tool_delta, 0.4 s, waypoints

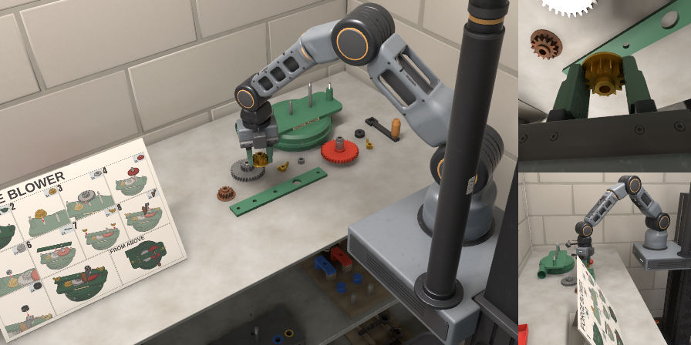R -62 904 1212, 0 100 0, 99 0 13, 38. Base. Camera 1015, -4 62 78, 100 7 0

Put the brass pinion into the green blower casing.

R632540465500500552490 B500500500
